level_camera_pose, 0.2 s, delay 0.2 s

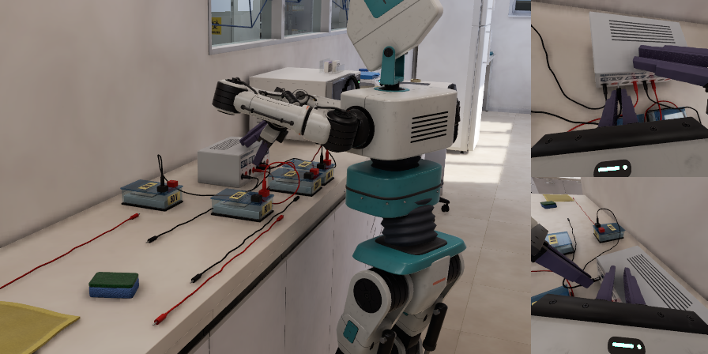R -63 479 2174, -73 50 -46, -53 0 85, 20. L -20 525 2104, -36 82 44, 39 -30 87, 10. Base. Camera 1538, 0 27 96, 100 -1 0
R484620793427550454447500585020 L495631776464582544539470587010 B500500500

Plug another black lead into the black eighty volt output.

L495631777464582544537469588000
